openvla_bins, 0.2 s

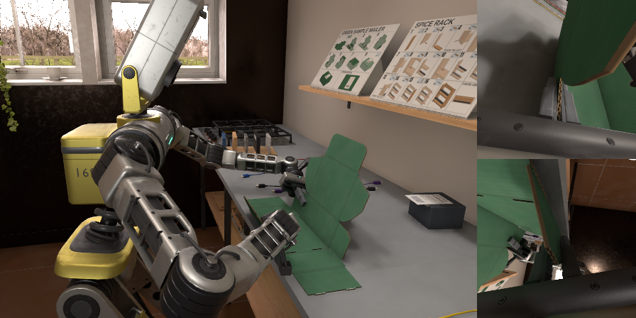R 85 198 939, -1 27 96, -91 40 -12, 13. L 215 140 1162, 13 55 -83, -92 -24 -31, 2. Base. Camera 511, 1 -96 -28

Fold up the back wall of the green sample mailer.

132 134 114 102 135 123 23 128 128 128 128 128 128 0 128 128 128
